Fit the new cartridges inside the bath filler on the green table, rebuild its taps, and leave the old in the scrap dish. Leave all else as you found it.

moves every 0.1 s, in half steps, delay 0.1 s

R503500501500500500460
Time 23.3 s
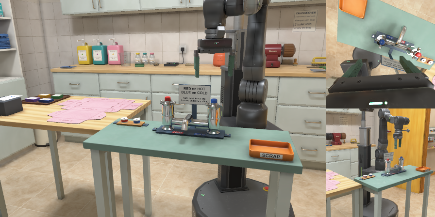C516 R543535480500600500401500489110e602457549

R502488499500512500460
R502470499500530500460
R500448500500542500500
R499430498500546500460
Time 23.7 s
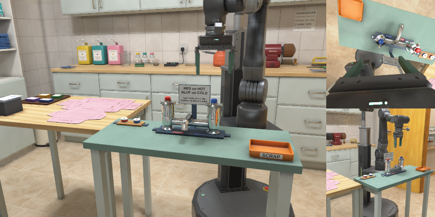C516 R543529480500600500400500507083e602457550

R499430492500546500465
R498448484500546500500
R498488477500546500500
R498532475500546500500
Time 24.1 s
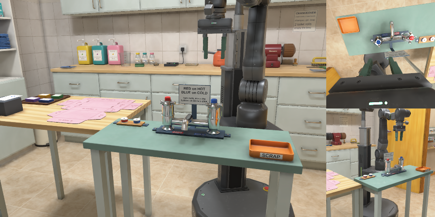C516 R542519477500600500409500541048e601457549

R496564476500546500500
R496578478500546500500
R498578482500546500500
R499568485500546500500
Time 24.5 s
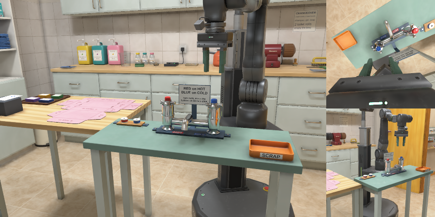C516 R541532473500600500425500566048e599458544

R499554490498546501500
R499544492498546501500
R501530496500534500500
R501520497500516500500
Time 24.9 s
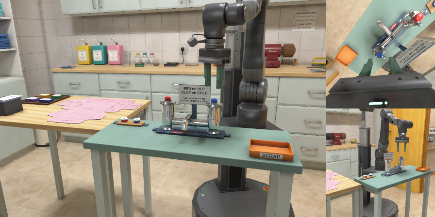C516 R541544470500600500452500588048e596458539

R502510499
hold
R500500500
R500500500
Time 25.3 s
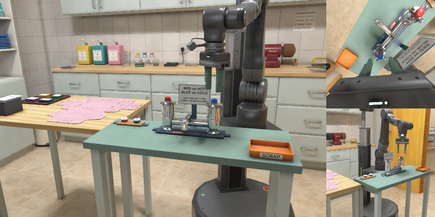C516 R541546470500600500454500589048e596459539

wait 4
R503498503
hold
hold
hold
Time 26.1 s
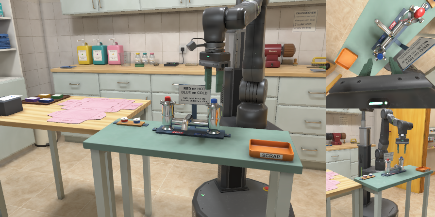C516 R541546470500600500454500589048e596459539

R504512501
R507526502
R507536502
R506536500
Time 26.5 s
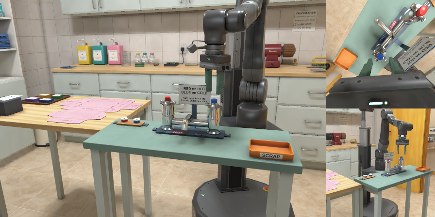C516 R542549470500600500454500589048e596459538

R504528501
R503516501500500500465
R501508502
R501504502
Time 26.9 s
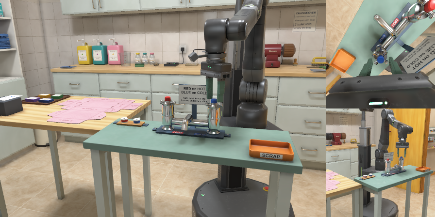C516 R542555470500600500454500589048e595459537

hold
hold
hold
hold
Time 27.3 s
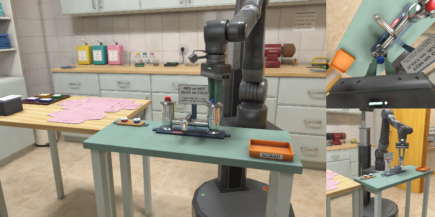C516 R542555470500600500454500589021e595459536

hold
R501488502
R501476502
R500454500
R500442494
R494472470
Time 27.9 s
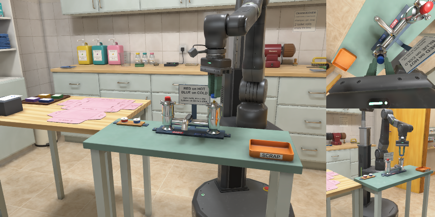C516 R542549470500600500454500589021e596459538

R484504444
R477540430
R476566428
R480586439
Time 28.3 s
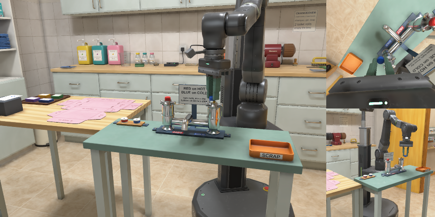C516 R538555456500600501454500589021e590463525

R488594453
R492596471
R497592484
R500578494
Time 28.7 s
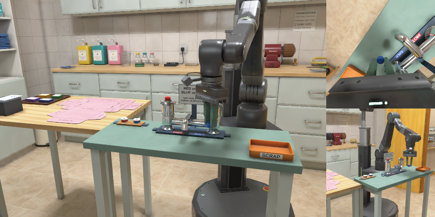C516 R535575449500600501454500589021e584469512

R502562499
R501542502
R501526502498500501516
hold
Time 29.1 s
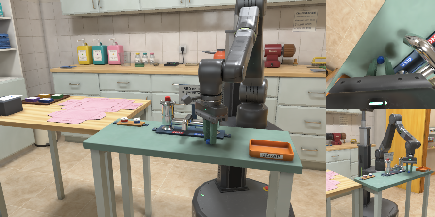C516 R535585448500600500454500589021e582472507

R503502503500500500500
hold
hold
hold
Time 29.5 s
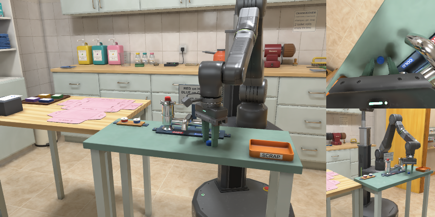C516 R535586448500600500454500589037e582472507

R501496502
hold
hold
hold
R501480502
